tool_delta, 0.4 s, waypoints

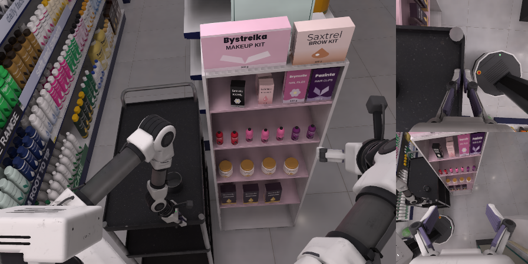R 253 549 381, 0 76 65, 100 4 -5, 96. L -189 1237 557, 33 94 2, 4 0 -100, 6. Camera 2107, -8 76 64, 99 10 0

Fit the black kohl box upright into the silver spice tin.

R500502500500500500500 L527501509501501495494
